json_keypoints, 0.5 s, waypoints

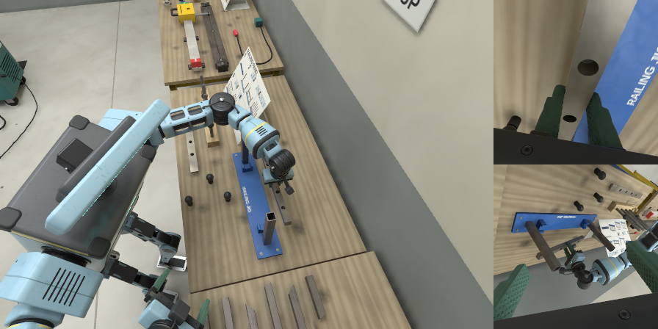R 412 -193 379, -3 76 -65, -85 32 42, 110. L 577 305 110, -6 16 -98, -92 -39 -1, 26. Base. Camera 578 -290 1088, -11 56 -82, 98 20 0
{"right": {"points": [416.3, -284.1, 456.5, 467.3, -213.2, 351.7, 356.9, -171.8, 406.5]}, "left": {"points": [583.9, 285.6, 227.7, 555.8, 296.5, 109.3, 598.0, 314.3, 109.8]}, "base": [0.0, 0.0, 0.000]}

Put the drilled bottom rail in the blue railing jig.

{"right": {"points": [414.9, -285.0, 456.6, 466.1, -214.2, 351.8, 355.7, -172.7, 406.5]}, "left": {"points": [551.4, 286.1, 250.7, 534.8, 299.2, 132.2, 553.1, 307.5, 132.3]}, "base": [0.0, 0.2, 0.000]}
